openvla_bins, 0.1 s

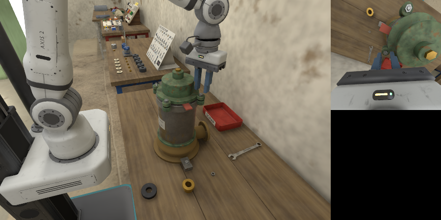R 119 -74 575, 2 81 58, -73 -38 56, 24. Base. Camera 582, -2 -82 -58

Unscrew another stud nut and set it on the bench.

128 132 130 129 128 129 0 128 128 128
